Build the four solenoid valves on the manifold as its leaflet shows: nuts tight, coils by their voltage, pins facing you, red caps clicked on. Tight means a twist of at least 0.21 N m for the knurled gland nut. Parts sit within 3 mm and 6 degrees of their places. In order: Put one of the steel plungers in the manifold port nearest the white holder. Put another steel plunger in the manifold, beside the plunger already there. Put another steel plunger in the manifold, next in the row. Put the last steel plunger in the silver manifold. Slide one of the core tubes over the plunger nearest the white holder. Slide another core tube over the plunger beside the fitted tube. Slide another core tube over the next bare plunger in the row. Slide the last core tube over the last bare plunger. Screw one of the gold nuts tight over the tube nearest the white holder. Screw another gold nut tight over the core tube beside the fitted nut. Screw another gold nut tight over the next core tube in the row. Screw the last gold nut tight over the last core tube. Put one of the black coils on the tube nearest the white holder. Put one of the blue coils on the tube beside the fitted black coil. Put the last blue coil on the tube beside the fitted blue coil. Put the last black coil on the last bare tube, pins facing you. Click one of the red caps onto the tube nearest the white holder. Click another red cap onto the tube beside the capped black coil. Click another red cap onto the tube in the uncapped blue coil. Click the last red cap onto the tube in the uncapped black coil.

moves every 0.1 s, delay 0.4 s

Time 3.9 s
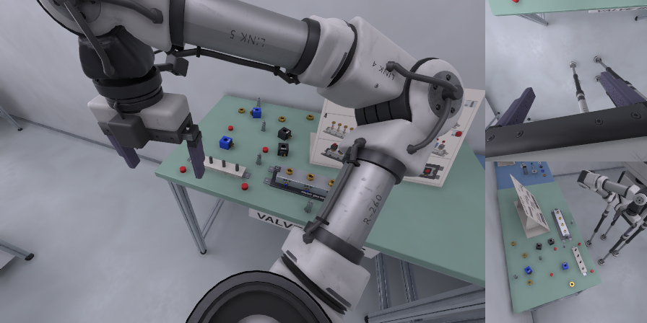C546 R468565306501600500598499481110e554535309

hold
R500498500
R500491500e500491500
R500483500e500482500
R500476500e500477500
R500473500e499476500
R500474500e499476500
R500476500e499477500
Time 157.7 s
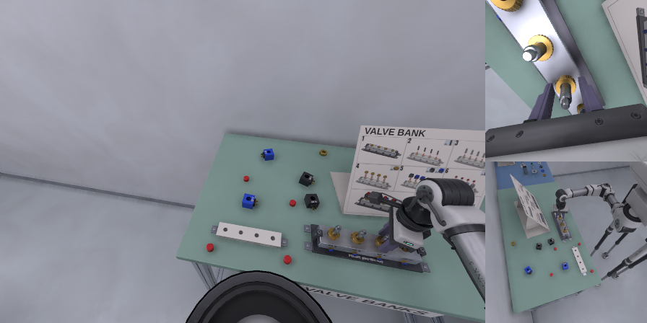C546 R599642306500600500536500593040e588594217

R501499500500441500500
R500500500501442500500
R500500500501442500500
R500500500500442500500e500498499
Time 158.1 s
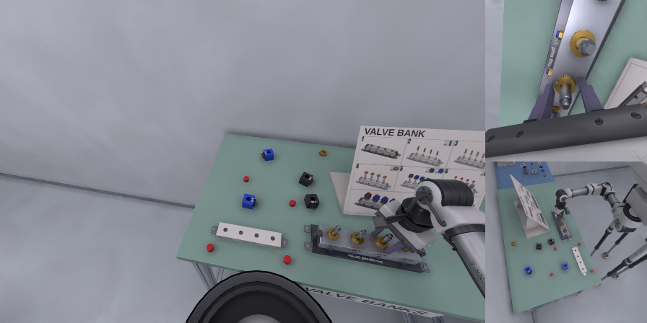C546 R599642306500600500453500588040e588591217

R500500500500442500500
R500500500500442500500
R500500500500441500500
R500500500500441500500
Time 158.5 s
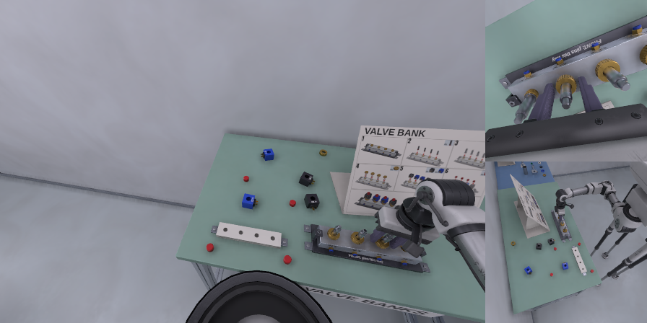C546 R599642306500600500403500522040e588588216

R500500500500442500500e500498499
R500500500500442501500
R500500500500442501500
R500500500500446500480
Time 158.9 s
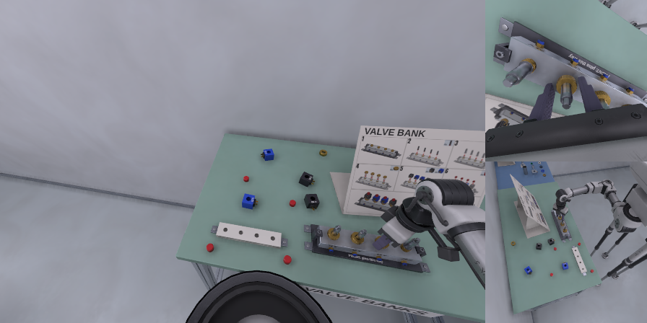C546 R599642306500600500419500441040e588586216

R500500500500465500500
hold
R500500500500498500500
R500500500
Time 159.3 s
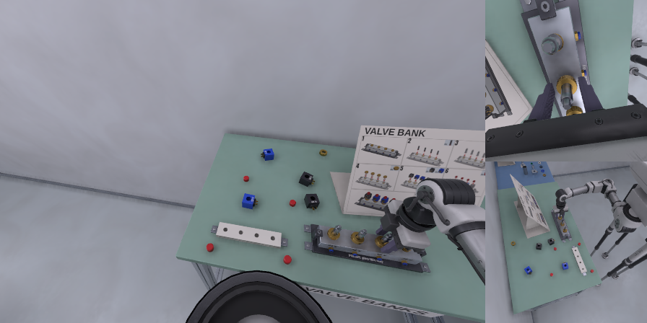C546 R599642306500600500492500400040e588585216

hold
R500500501500504500500
R500500501500525500500e500505501
R500500501500547500500
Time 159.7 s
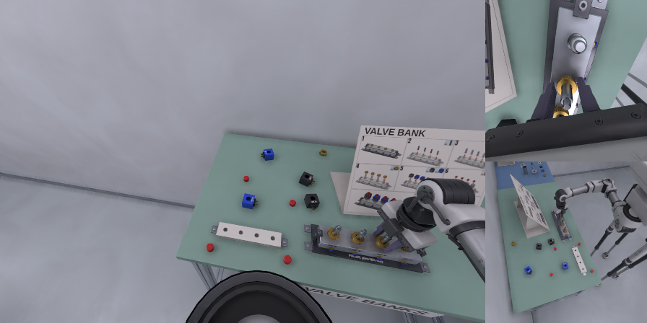C546 R599642306500600500522500403031e588584216

R500500501500559500500
R500500501500561500500
R500500501500561500500e500505502
R500500501500561500500
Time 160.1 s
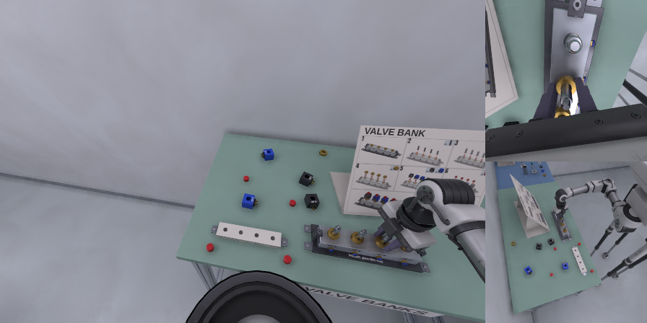C546 R599642306500600500509500400030e588585216

R500500501500562500500
R500500501500562500500e500505502
R500500502500562500500
R501500502500561500500e500507502
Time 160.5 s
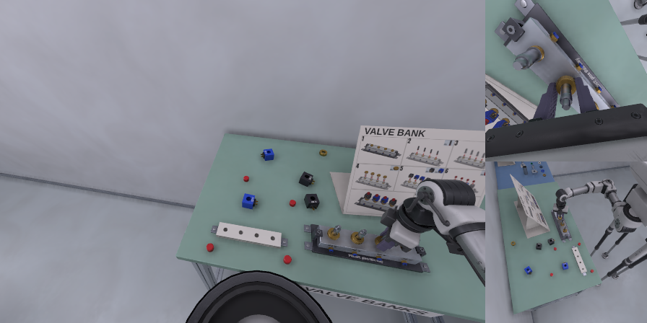C546 R599642306500600500430500429030e588586216

R501500502500561500500
R501500501500562499500
R501500501500562499500e499508500
R501500501500562499500
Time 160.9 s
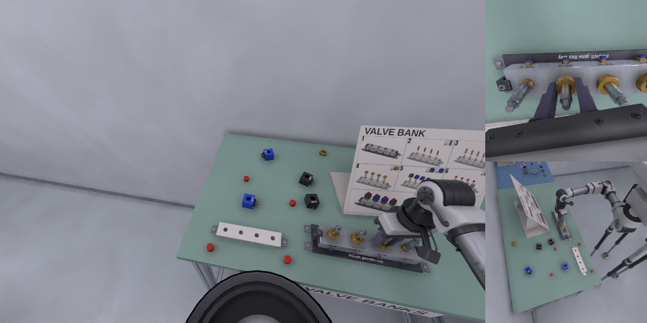C546 R599642306500600500401500510030e588588216

R501500501500562500500
R501500501499557500500
R501500501499537500500
hold
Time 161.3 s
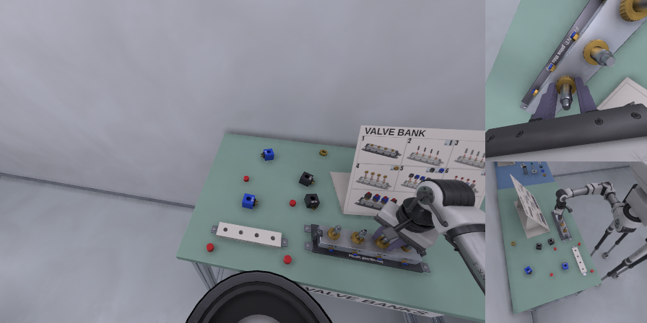C546 R599642306500600500445500583030e588591216

R501500500500503499500
hold
hold
R501500500500518500500
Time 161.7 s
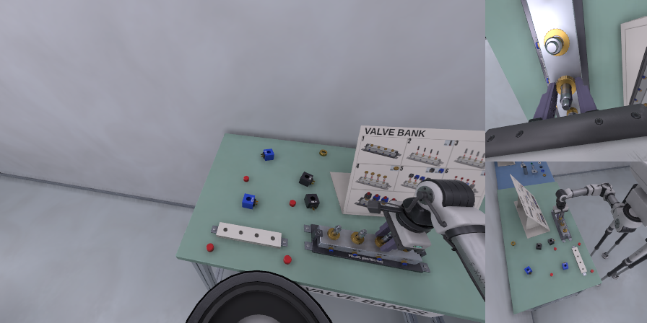C546 R599642306499600500516500599030e588593217

R501500500500536500500e499507501
R501500500499544500500
R501500500499542500500
R501500500500527500500
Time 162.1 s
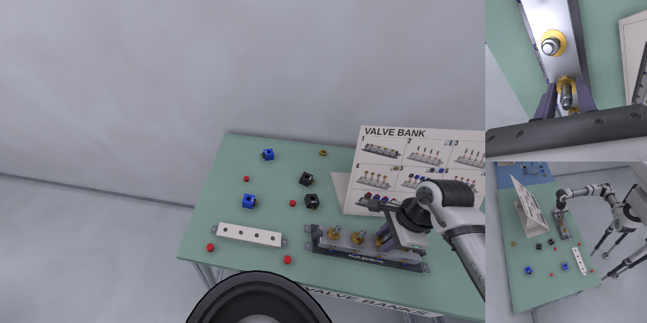C546 R599642306500600500519500598030e588593217

R501500500500512500500
hold
hold
R500500501500501500515
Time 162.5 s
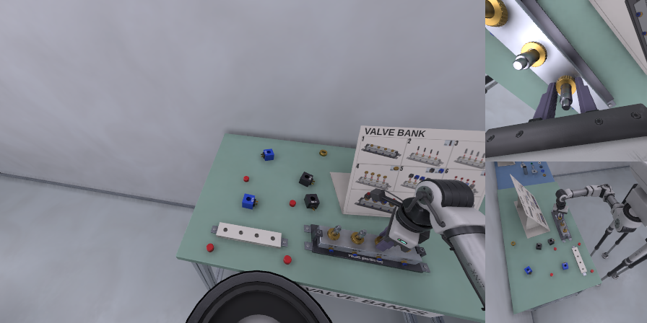C546 R599642306500600500567500574030e587595217

hold
hold
hold
hold
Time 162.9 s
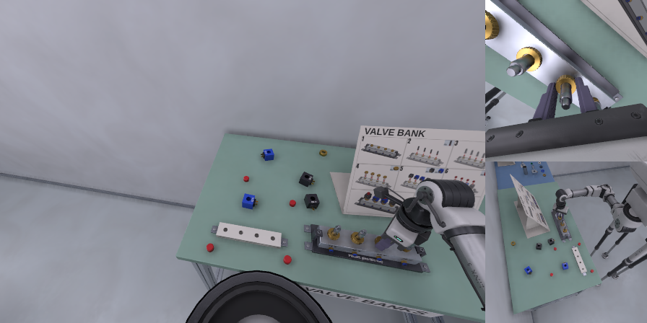C546 R599642306500600500574500567031e587596217

hold
hold
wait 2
R499500499
hold
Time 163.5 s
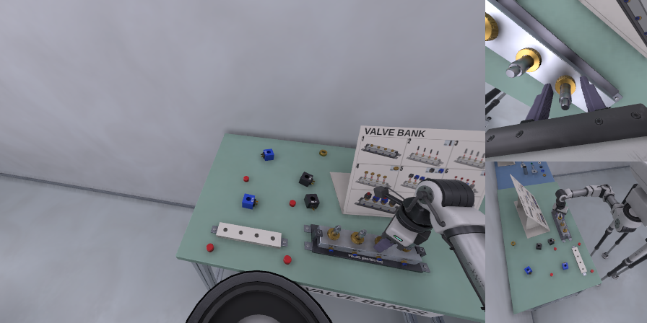C546 R599642306500600500574500567046e587595217

R500500500
hold
R500497500
R500484500e503480499
R500469500500500499508e504469498
R499460501500499499500e504464501
R495458506500497500500
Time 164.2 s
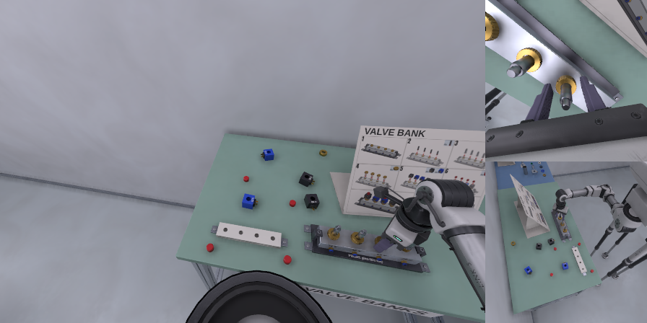C546 R599642306500600500574500567046e587596217

R482461520499490499500
R468467535498483498500e508452534
R459475544497481497500e507448546
R457480547497481497500e506466553
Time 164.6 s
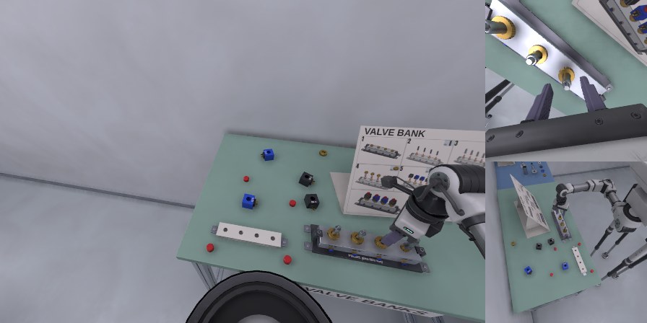C546 R599629306501600500574500567046e589585217

R457485550498482497500e504482559
R460489553499482497500
R464492556499482497500
R470495560499483497500
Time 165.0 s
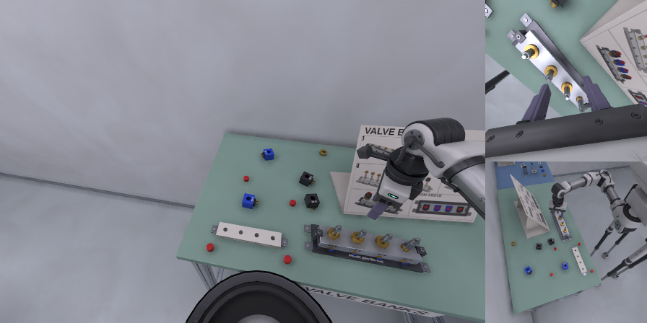C546 R585616321505600497556500583054e592567230

R478498563499483497500
R485501566500483497500
R493505567500483497500
R500509567500483496500
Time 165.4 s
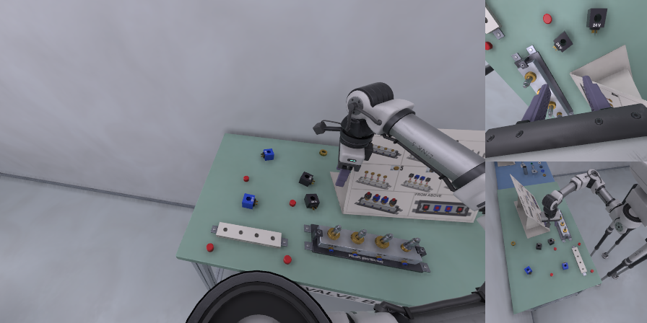C546 R569611344510599496532501595054e592561257

R510518564501483496500
R519527559501483496500
R529535551502484497500
R536540544502485497500
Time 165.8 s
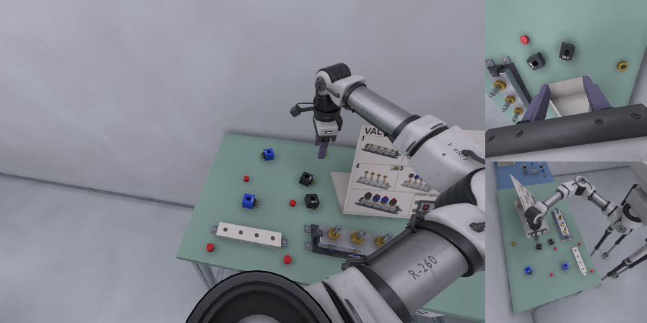C546 R563612372515599498508501600054e584560285

R543542537502486496500
R545540533502488497500
R541533526501491498500
R532524518501494498500
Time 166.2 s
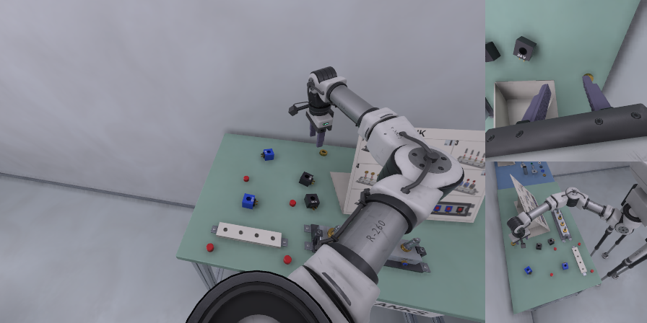C546 R571623396519598502484501599054e574566304

R519513509501497498500
R509505502
R504501500
hold
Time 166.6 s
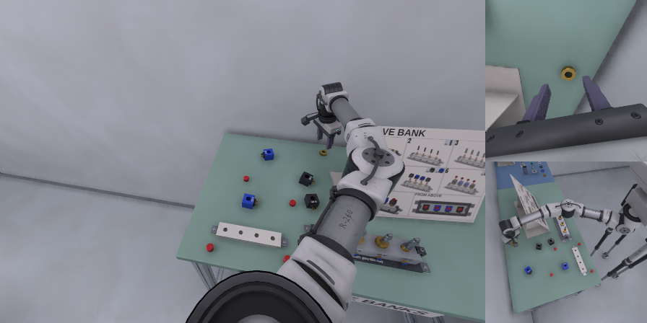C546 R588638409522597506468501595054e564576315

hold
hold
hold
R501500499
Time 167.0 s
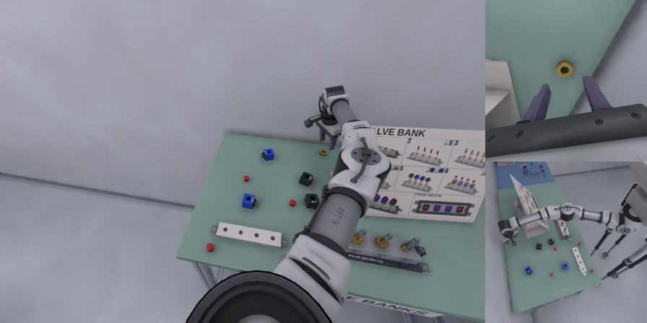C546 R591640411523597507467501594054e561579318

hold
R501500500
hold
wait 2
R499514500
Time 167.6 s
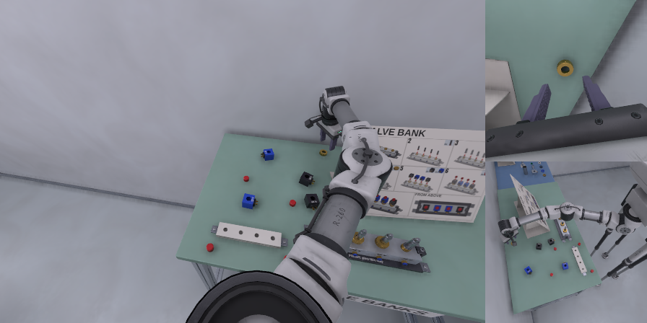C546 R591640410523597508467500594054e562579317

R499527500
R498532500
R499528500
R500517499
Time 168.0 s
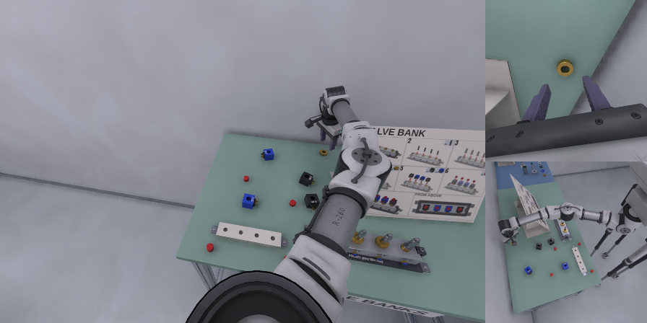C546 R591640411523597508467500594054e561579317

R500506500
hold
R500501500500500500466
hold
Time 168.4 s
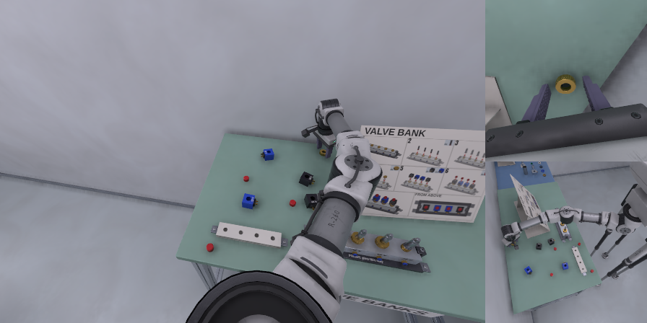C546 R591653411523597507467501594054e560585318

hold
hold
hold
hold
hold
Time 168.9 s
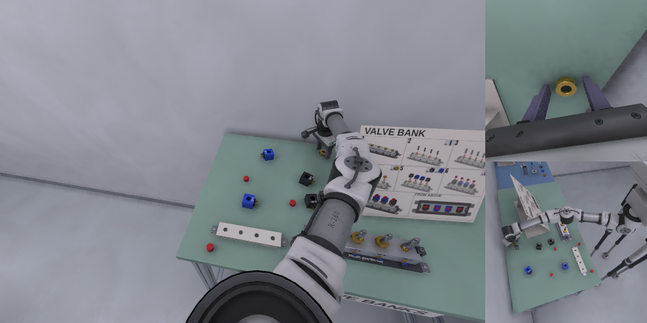C546 R591653411523597508467500594054e560585318

hold
R491485496500494500500
R479470490500487500500
R466464482501479500500
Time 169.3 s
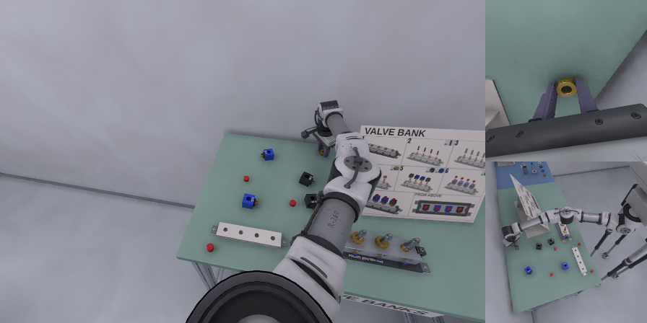C546 R591653411523597508467500594031e560586318

R456468475500472501500
R454472466500465501500e533483459
R457474458500460501500e532487454
R463474451500458501500e530488449
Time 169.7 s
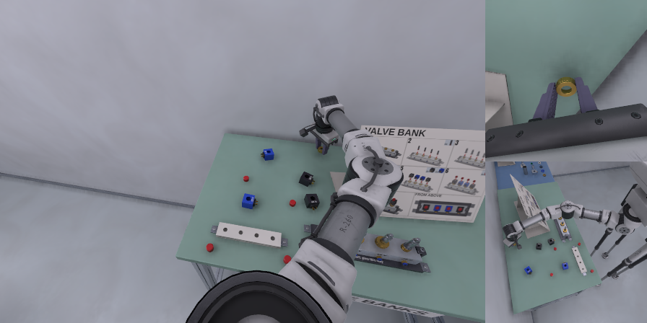C546 R585646408522597511455500590031e566581313

R468475447499457501500e526491448
R477477443499456501500e523494445
R486478439499455501500
R497479437500454501500
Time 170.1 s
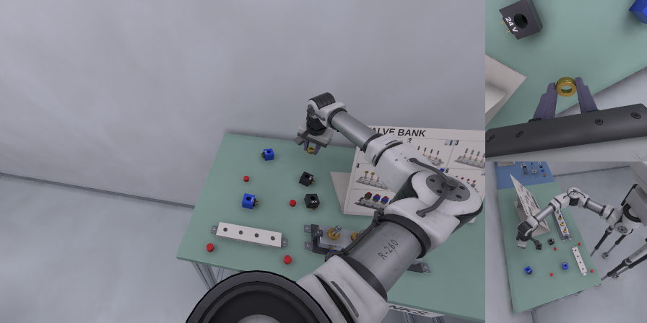C546 R566635392514597521417500555031e580574295

R506481437500453501500
R516483438499453501500
R525485440499452500500
R534488445500452500500
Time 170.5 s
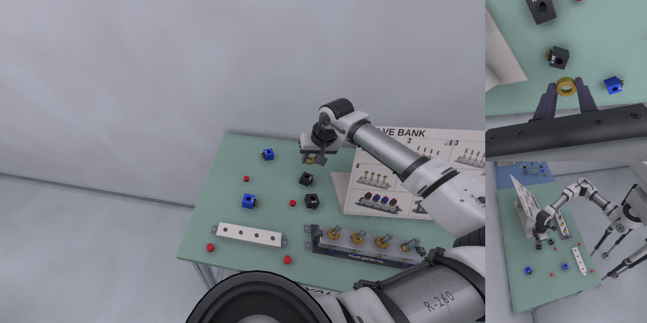C546 R558625367499597524400501495031e590570272

R542491449500452501500
R548494453499452501500
R552497457499452500500e497501480
R554500460500452500500e497487486
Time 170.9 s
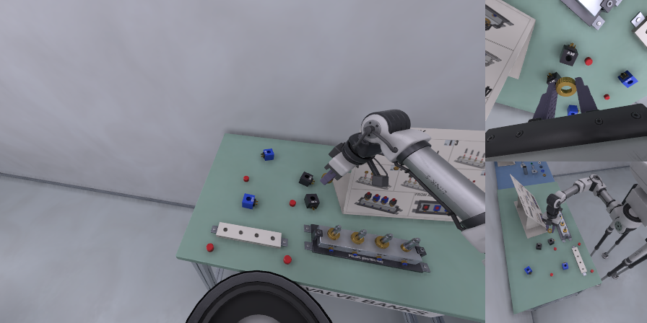C546 R566618342484597518426501433031e594573246

R556502461500452500500e496471489
R556508461500453500500e496468493
R553516462500456500500e496476495
R543520469500465499500e498491496
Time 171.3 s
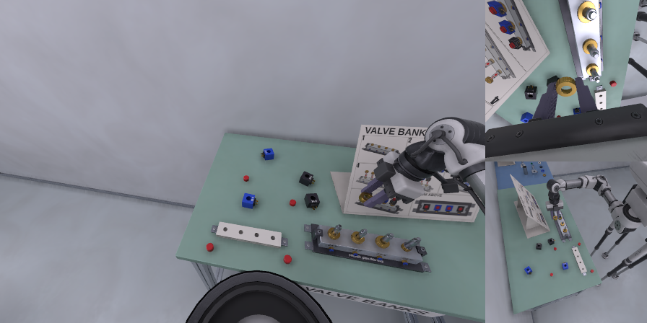C546 R587615323476597504486500401031e593575233

R532520477500475499500
R518513487500486499500
hold
hold
